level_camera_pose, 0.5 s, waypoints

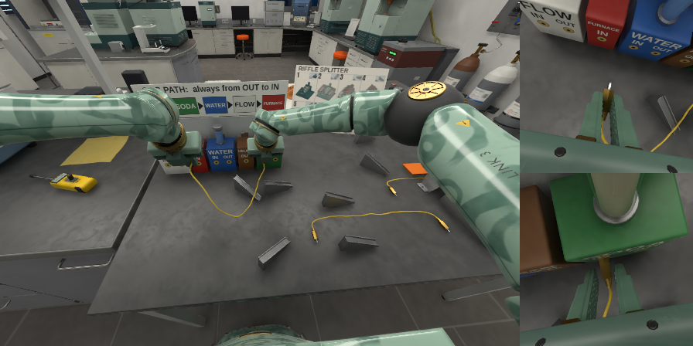R 16 421 483, -2 91 42, 100 -2 8, 21. L -198 334 373, -4 91 42, 100 -1 10, 11. Base. Camera 495, 0 71 70, 100 0 0
R504605371498591542600498508021 L450584343496591542600499510011 B500500500

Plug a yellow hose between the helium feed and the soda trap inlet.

R526591360498591542600498508024 L468590349496591542600499510000
